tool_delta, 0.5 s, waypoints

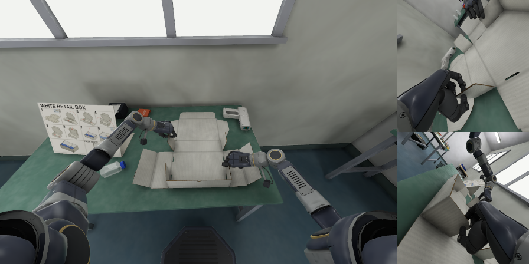R 148 636 332, -36 89 29, -93 -38 -1, 0, tips 17 37 106, 19 51 107, 6 45 62, -10 43 56, -22 42 51. L -166 608 509, 9 96 27, -98 14 -15, 0, tips 18 -36 106, 23 -51 108, 7 -45 63, -10 -42 57, -22 -42 51. Base. Head 0 48. Camera 1448, 0 75 67, 100 0 0

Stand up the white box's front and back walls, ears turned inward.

R500498503500500499500t501514495i505480481m500500500r500500500l501499501 L508505497498501501500t502485492i499513491m500500500r500499499l501501501 B500500500
